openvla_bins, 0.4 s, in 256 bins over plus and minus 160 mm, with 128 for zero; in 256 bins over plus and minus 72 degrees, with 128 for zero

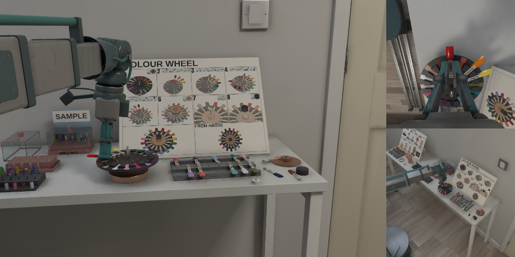R -208 55 826, -12 97 23, -14 -25 96, 6. Base. Camera 323, -1 -97 -25

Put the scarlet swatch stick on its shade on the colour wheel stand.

128 128 128 128 128 128 36 128 128 128
